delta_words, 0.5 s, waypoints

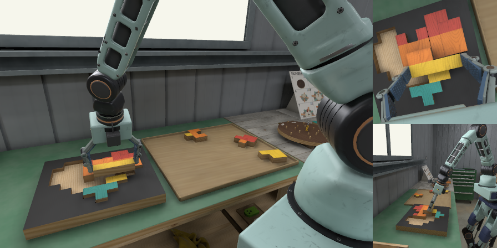R -208 359 555, -14 94 31, 92 0 40, 118. Camera 438, 1 37 93, 100 -3 0

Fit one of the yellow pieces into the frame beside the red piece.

R left 1 down 14 away 1 tipaway 0 close 10
